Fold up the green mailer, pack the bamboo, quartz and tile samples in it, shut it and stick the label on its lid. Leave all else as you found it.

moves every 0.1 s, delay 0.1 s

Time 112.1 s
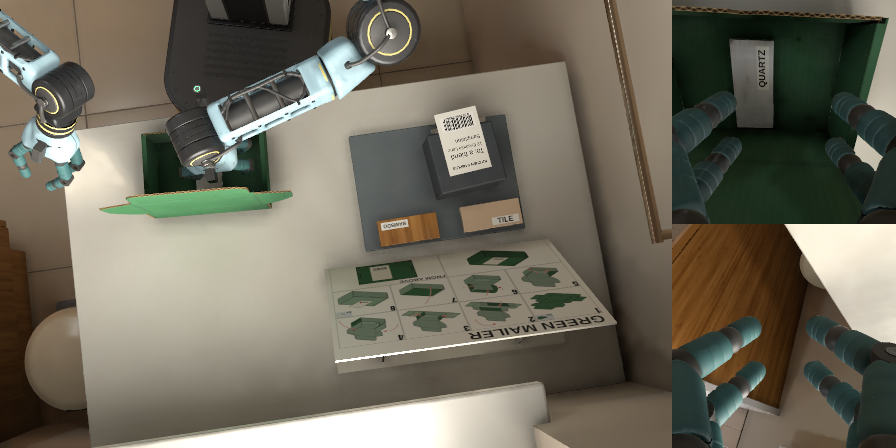C584 R376807306456581460585524454029t518477631i519523631m481523631r481478631e344756380 L457805310500600504599500513063t519539631i519461631m481460631r481540631e527743347

L567497520498494499500
L566498519498493499500
L560498514498491499500
L553498507499489499500
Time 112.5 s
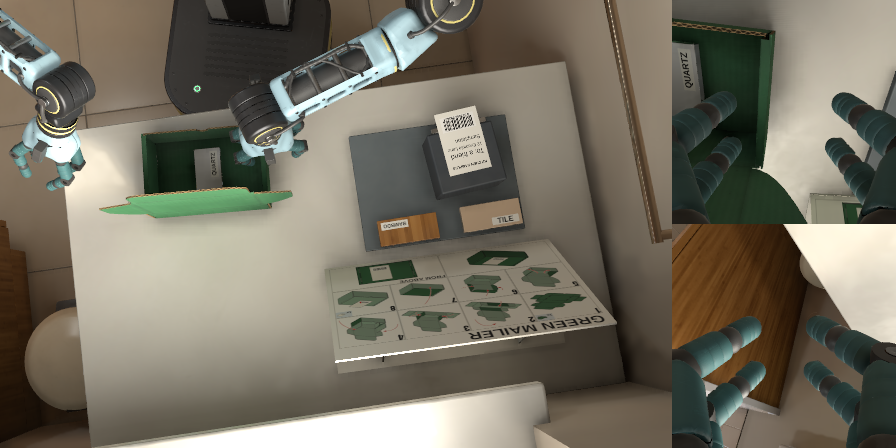C584 R376807306456581460585524454029t518477631i519523631m481523631r481478631e344756380 L480804317499600501598500520063t519539631i519461631m481460631r481540631e546738358

L544499498500484499500
L536500490500480499500
L530500485500477500500
L526500483500477500500
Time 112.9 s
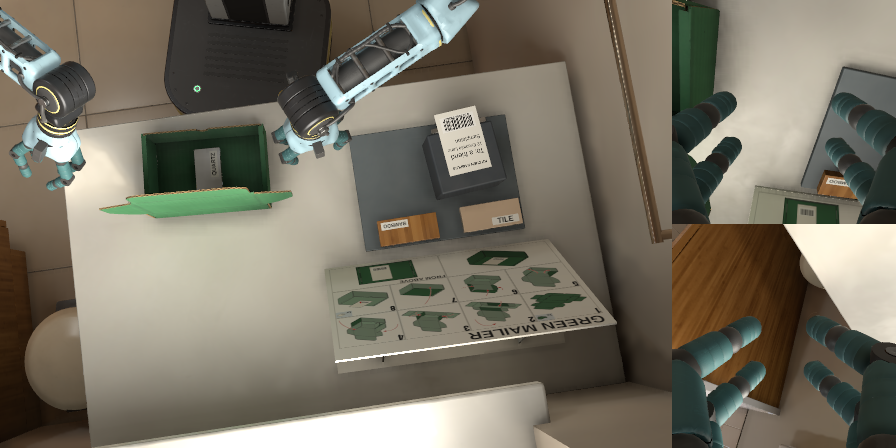C584 R376807306456581460585524454029t518477631i519523631m481523631r481478631e344756380 L495804315500600500592500539063t519539631i519461631m481460631r481540631e552734364

L525500482500476500500
L524500482500476499500
L524500482500476499500
L525500482499476499500
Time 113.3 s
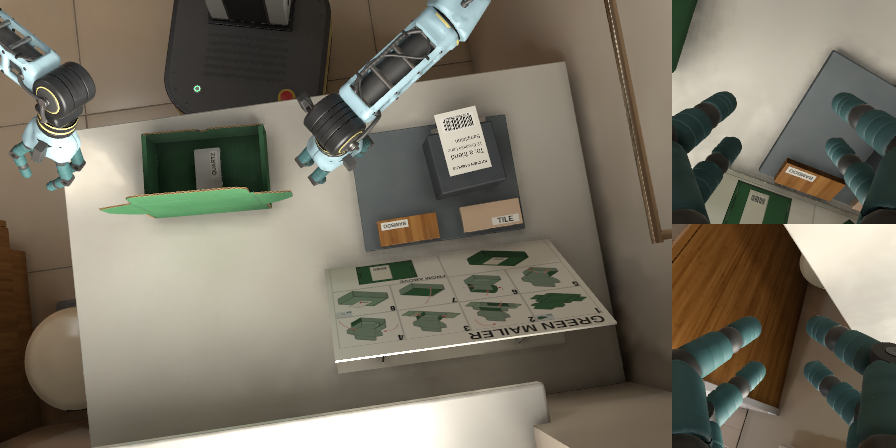C584 R376807306456581460585524454029t518477631i519523631m481523631r481478631e344756380 L504804308500600501575500566063t519539631i519461631m481460631r481540631e553733365

L525500482499476500500
L525500482499476500500e500496497
L525500482500476500500
L525500482500477500500
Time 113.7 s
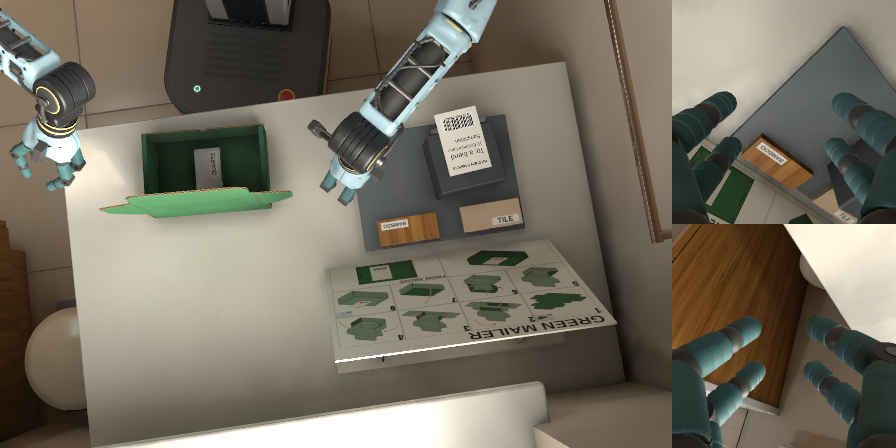C584 R376807306456581460585524454029t518477631i519523631m481523631r481478631e344756380 L512804302500600500556500583063t519539631i519461631m481460631r481540631e553732364

L524500482499477500500
L524500482499477499500
L524500482499476499500
L524500482499476499500
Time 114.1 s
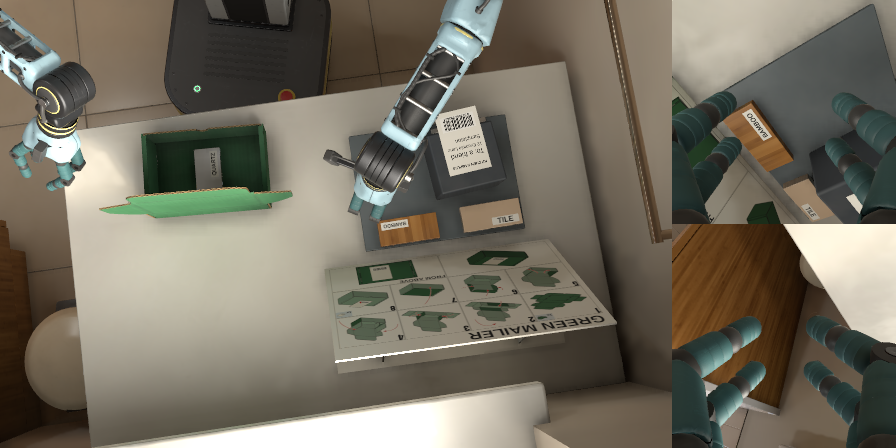C584 R376807306456581460585524454029t518477631i519523631m481523631r481478631e344756380 L522804295500600500528500596063t519539631i519461631m481460631r481540631e552733363

L524499481499476500500
L524499482499476500500
L524500482500476500500
L523500483500478499500
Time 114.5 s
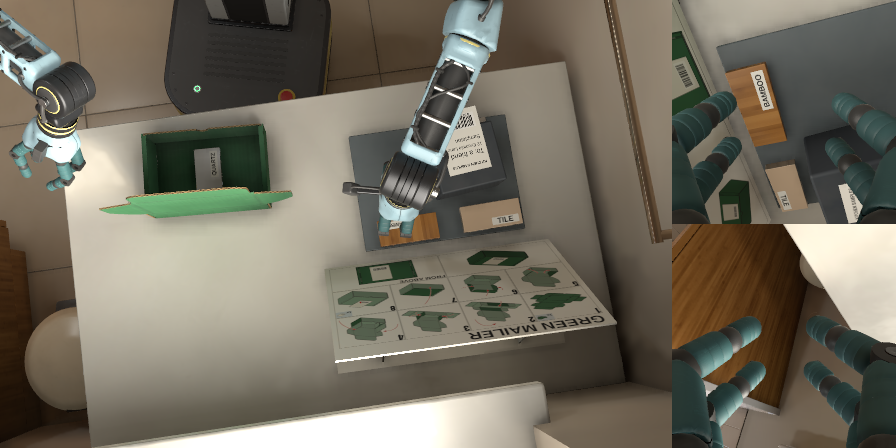C584 R376807306456581460585524454029t518477631i519523631m481523631r481478631e344756380 L529805289500600500502500600063t519539631i519461631m481460631r481540631e550733360

L516500488500485499500
L508499495499492499500
hold
hold
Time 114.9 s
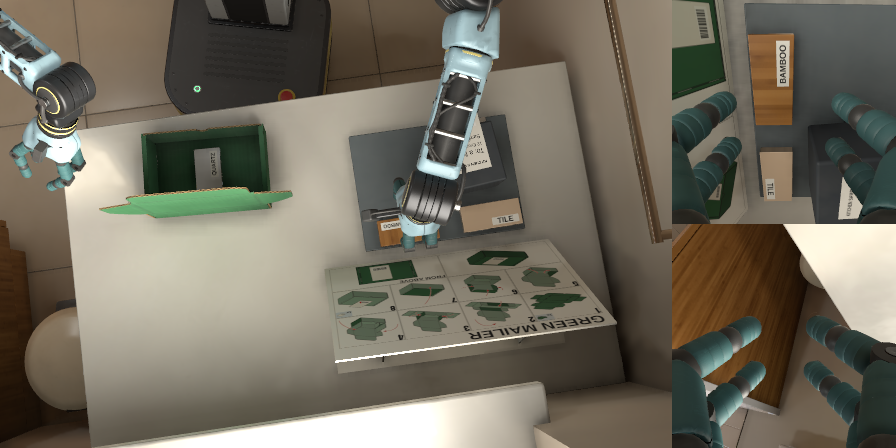C584 R376807306456581460585524454029t518477631i519523631m481523631r481478631e344756380 L535805284500600500485500599063t519539631i519461631m481460631r481540631e548734359

hold
hold
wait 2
L498499501
hold
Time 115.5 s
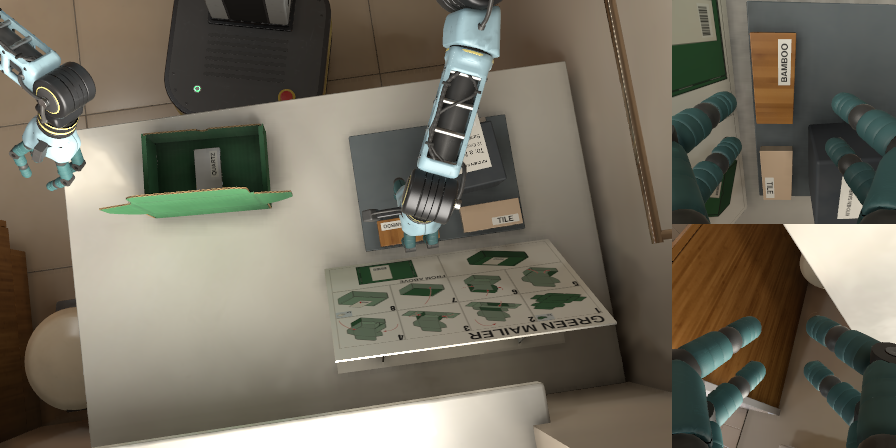C584 R376807306456581460585524454029t518477631i519523631m481523631r481478631e344756380 L535805284500600500485500599063t519539631i519461631m481460631r481540631e548734359

hold
hold
L501516495
L502534489500501500500
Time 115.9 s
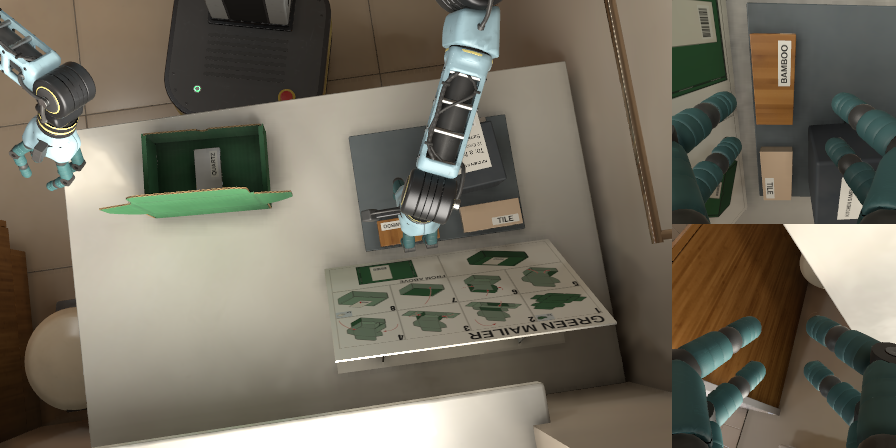C584 R376807306456581460585524454029t518477631i519523631m481523631r481478631e344756380 L534805284500600500485500599063t519539631i519461631m481460631r481540631e548734358

L502548490
L501549495
L500539500
L500527501
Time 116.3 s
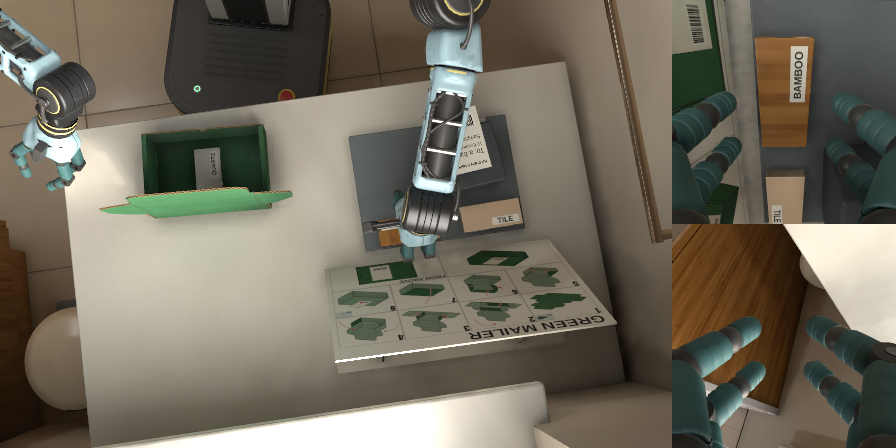C584 R376807306456581460585524454029t518477631i519523631m481523631r481478631e344756380 L535822281500600501486499599063t519539631i519461631m481460631r481540631e539741353

L500519502
L500516501
L499510501
hold
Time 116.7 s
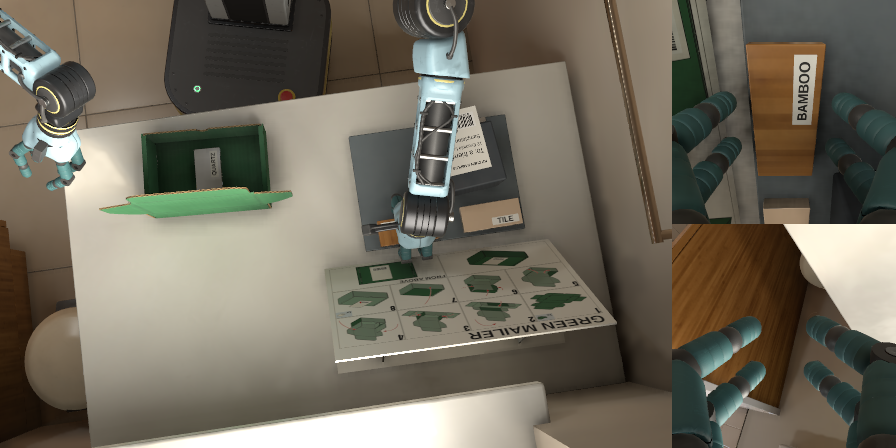C584 R376807306456581460585524454029t518477631i519523631m481523631r481478631e344756380 L535828281500600500486500599063t519539631i519461631m481460631r481540631e535743352

hold
hold
hold
hold
Lt500495501i500505501m500505500r500495500
